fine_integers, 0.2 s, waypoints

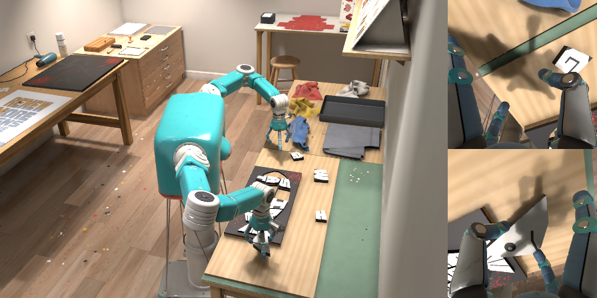R 285 -374 87, 0 0 -100, -99 -11 0, 53, tips 0 -32 123, 86 0 115, 0 34 123, -86 0 116. L 377 314 88, 1 0 -100, 100 6 1, 64, tips 0 39 123, 96 0 109, 0 -39 123, -93 0 111. Base. Camera 271 -1515 1212, -8 84 -54, 100 6 -4
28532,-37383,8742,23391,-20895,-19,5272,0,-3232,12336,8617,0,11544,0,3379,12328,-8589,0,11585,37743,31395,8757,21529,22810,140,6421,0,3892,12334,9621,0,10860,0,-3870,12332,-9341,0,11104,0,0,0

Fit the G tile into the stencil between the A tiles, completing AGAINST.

28600,-37379,8746,23394,-20895,-18,3788,0,-2773,12173,8584,0,11564,0,2706,12147,-8597,0,11577,37840,31397,8715,21530,22808,138,6138,0,3592,12334,9622,0,10878,0,-3670,12332,-9667,0,10785,-177,-4,7
